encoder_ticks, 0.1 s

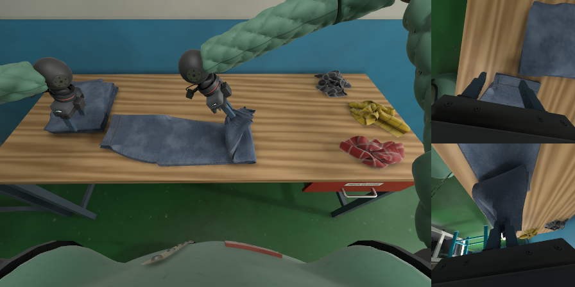R joints 106 20 -117 118 96 -98 3, 595 -52 1032, -1 -55 -84, 100 0 -1, 10. L joints 91 79 -105 119 72 -88 132, 614 533 972, 0 26 -97, 100 0 0, 70. Torso joints 747. Base. Head 0 54. Camera 135 5 1495, 58 0 -82, 0 -100 0
3251,2276,722,3385,3139,934,2082,10,3081,2945,859,3400,2864,1052,3550,70,747,0,0,2048,2047,2666

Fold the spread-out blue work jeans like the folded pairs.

3221,2202,701,3335,3140,903,2112,6,3081,2945,859,3401,2864,1052,3551,70,747,0,0,2048,2049,2666
